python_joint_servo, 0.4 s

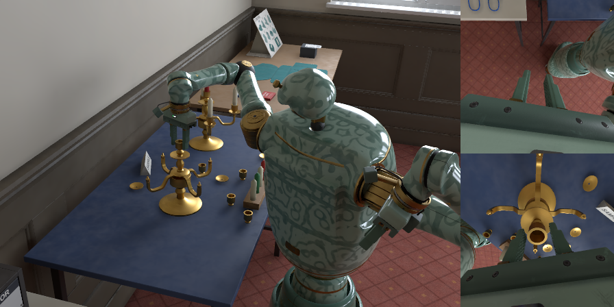R joints 79 127 -54 133 -105 111 -38, 240 -480 246, 1 -1 -100, 21 -98 1, 43. L joints 140 89 -80 118 -100 136 105, 334 352 383, 14 -41 -90, -94 -34 1, 26. Torso joints 233. Base. Camera 1095 808 985, -57 -69 -45, -78 63 3
right.servo_j([1.372, 2.221, -0.949, 2.318, -1.837, 1.943, -0.663])
right.gripper.move(0.043)
left.servo_j([2.438, 1.546, -1.395, 2.063, -1.746, 2.379, 1.833])
left.gripper.move(0.026)
torso.move(0.233)
base.move(0.000, 0.000, 0.000)

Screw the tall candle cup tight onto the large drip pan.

right.servo_j([1.309, 2.252, -0.929, 2.323, -1.786, 1.867, -1.557])
left.servo_j([2.437, 1.548, -1.395, 2.065, -1.745, 2.377, 1.834])
